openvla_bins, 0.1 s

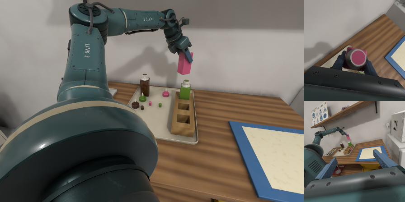R 404 220 -80, -13 -49 86, 99 0 14, 110. L 168 -207 658, 54 51 67, 45 50 -74, 48. Base. Head 61 34. Camera 428, 0 -83 -56

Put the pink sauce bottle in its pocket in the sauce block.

128 128 128 128 128 128 255 127 133 118 128 113 118 105 128 128 128 128 128
